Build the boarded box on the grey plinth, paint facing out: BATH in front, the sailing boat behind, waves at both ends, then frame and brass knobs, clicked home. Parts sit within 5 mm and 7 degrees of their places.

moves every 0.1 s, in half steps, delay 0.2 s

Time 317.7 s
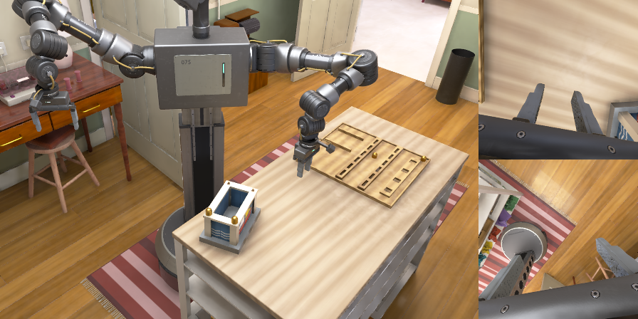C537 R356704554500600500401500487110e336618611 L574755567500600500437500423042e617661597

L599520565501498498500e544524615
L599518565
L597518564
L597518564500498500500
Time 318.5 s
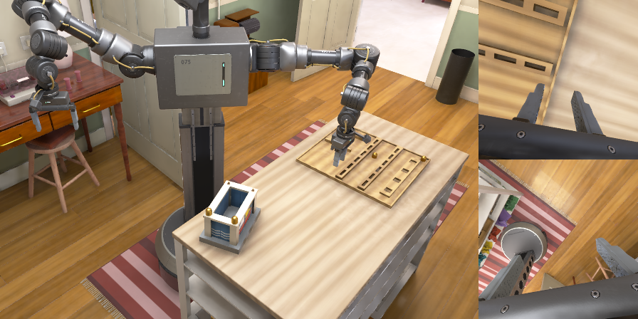C537 R356704554500600500401500487110e336618611 L614762593499600500438499421042e632675644

L571514546e496514552
L550510530e498502530
L527506514e500494513
Le499496506
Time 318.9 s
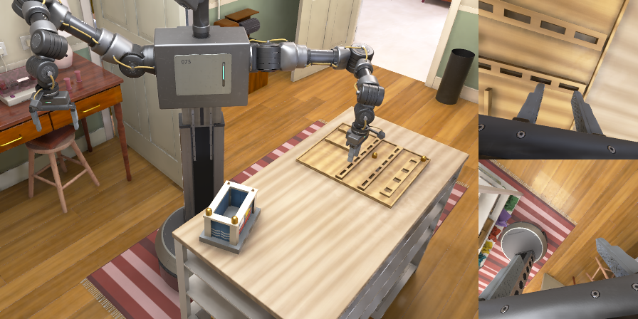C537 R356704555500600500401500487110e336618611 L630764603499600500438499421042e631680660

hold
hold
hold
B500500497
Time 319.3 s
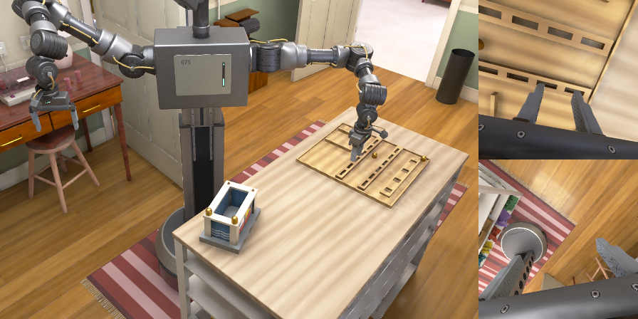C537 R356704554500600500401500487110e336618611 L632765604500600500438500422042e631680662

B500500489
B500500477
R497502501 B500500465
L496500498 B500500455
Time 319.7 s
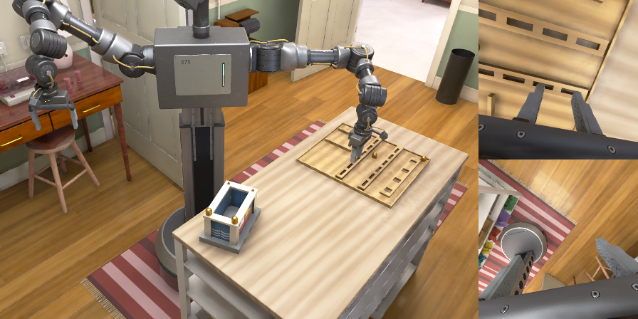C537 R355704556500600500401500488110e335618613 L632765602500600500437500422042e631680660

R496504503 B500500446
L498502499 B500500437
R499502502 B500500431
L498502499 B500500426
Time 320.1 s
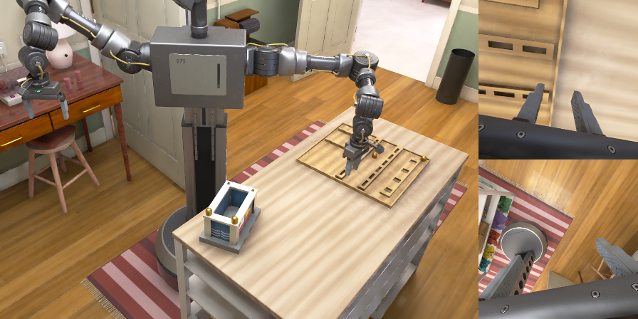C537 R341704575500600500400500504110e331618631 L621764578500600500426500433042e630679638

R499502502 B500500424
B500500423
L500502500 B500500424
B500500427
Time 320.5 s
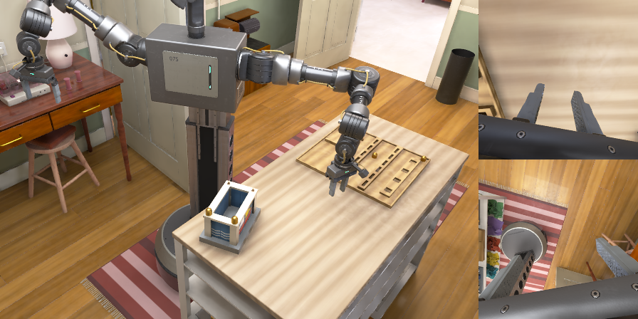C537 R326704607500600500404500526110e329618663 L599765546500600500413500451042e622679603

B500500432
B500500438
B500500446
L502502501 B500500455
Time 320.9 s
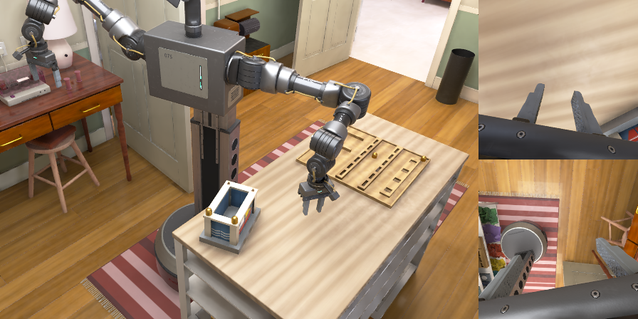C537 R319704640500600500412500547110e334618695 L572764520500600500404500472042e607679571

R501502498 B500500466
B500500478
L503504499 B500500489
R500500496 L504504500 B496500498
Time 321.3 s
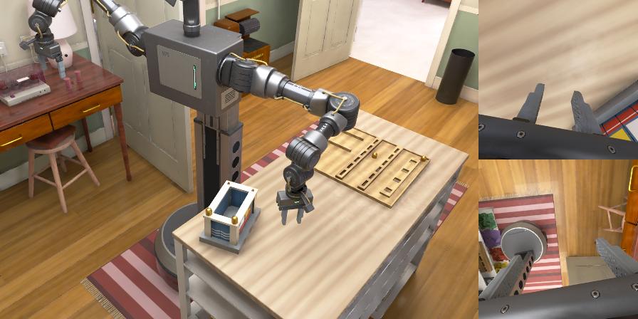C537 R318704657500600500418500557110e341618714 L556764510500600500401500483042e594679553

B486500501
B473500501
B461500500
B452500500
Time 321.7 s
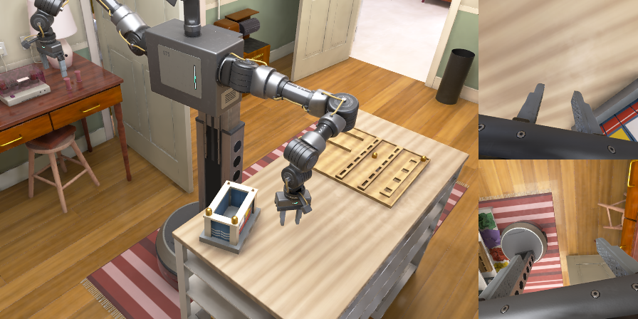C537 R319704662500600500419500558110e343618717 L555765510500600501401500485042e593679553

B445500500
B439500500
B437500500
B437500500
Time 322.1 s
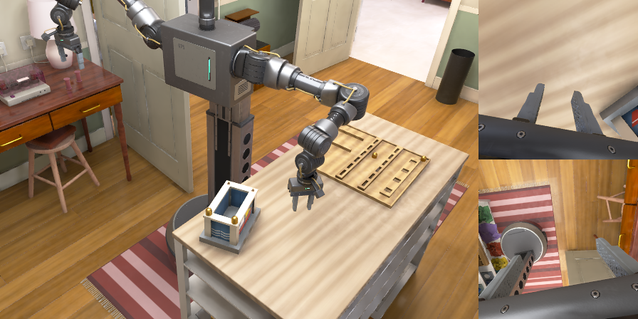C537 R333704681500600500419500558110e355618734 L569765529500600500401500485042e605679569

B440500500
B446500500
L498502499 B455500500
B465500500
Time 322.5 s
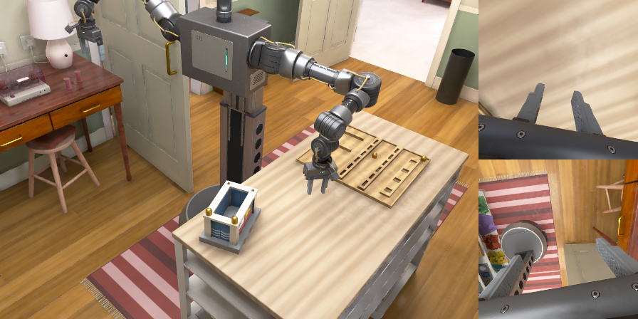C537 R347704701500600500419500558110e371618756 L583765549500600500401500485042e621679591

B477500500
B490500500
B499500505
B504500515
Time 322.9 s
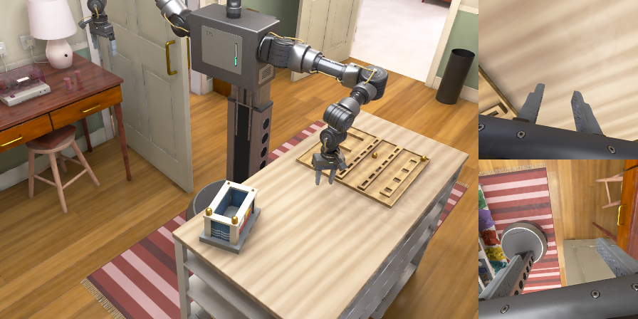C537 R357704715500600500419500558110e380618769 L593764563500600500401499485042e630680604

B506500528
L504504500 B507500540
R504500500 L505502503500498500500 B509500551
R504500497 L505502503 B511501560
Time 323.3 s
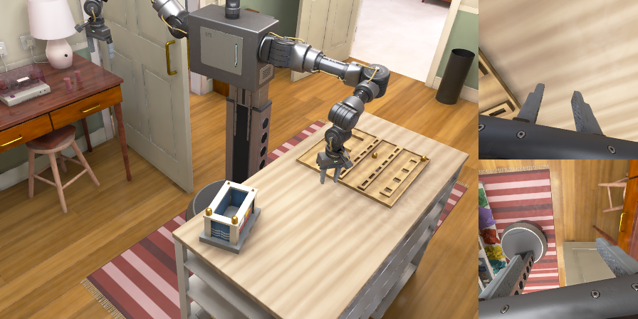C537 R355704703500600500415500553110e377618763 L599764566500600500402500479042e634679609

B512501566
B513501572
B514501574
R502502501 B514501576
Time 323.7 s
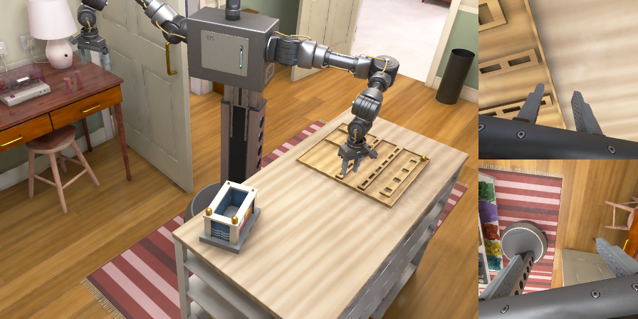C537 R357704670500600500407500537110e368618735 L623764582500600500408500460042e648680629

B514501575
B513501573
B512501567
B511501559
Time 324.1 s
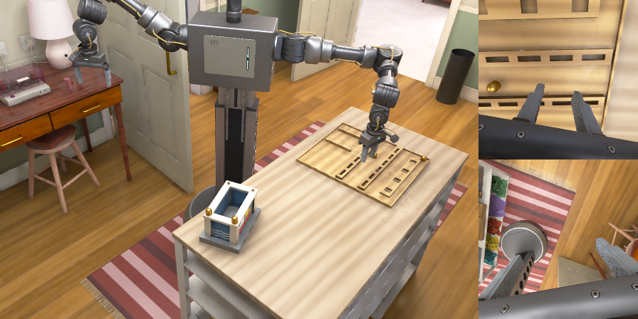C537 R368704631500600500401500514110e363618696 L647764606500600500420500440042e660680658

B510501550
B507500540
L498502499 B505500528
R498502504 B503500517
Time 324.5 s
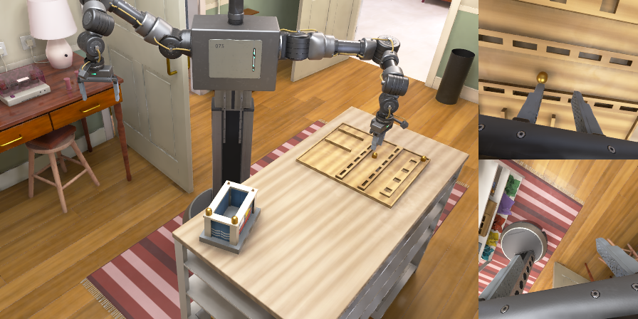C537 R380704606500600500400500499110e365618665 L659765625500600500430500429042e664680682

R495502504 L496502498
hold
hold
hold
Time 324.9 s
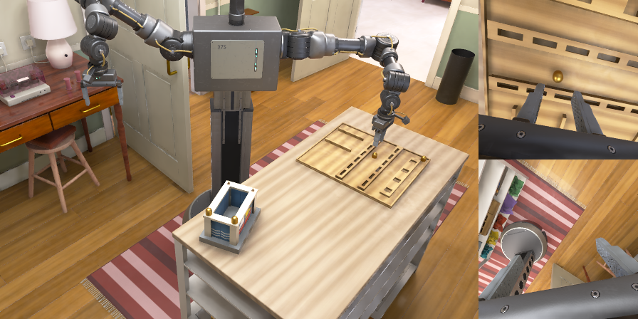C537 R385704598500600500400500493110e367618655 L663765632500600500434500425042e665680690

hold
L502518501
L504532502
L504546502
